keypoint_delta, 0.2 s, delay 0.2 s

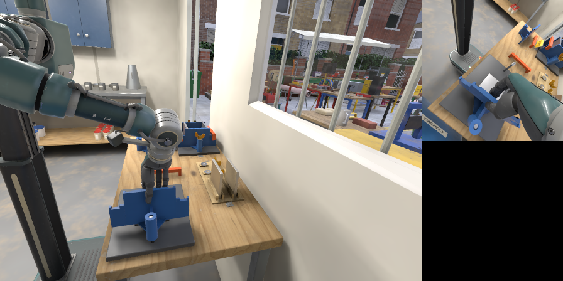R -149 365 459, 0 96 -30, -40 27 88, 6, tips 17 35 124, 21 56 126, 7 55 127, -14 51 122, -27 48 109. Base. Camera 478, 2 38 93, 100 -6 0

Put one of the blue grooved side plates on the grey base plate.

R500502501498499500503497491t503533483i499477489m498485492r502493497 B500500500
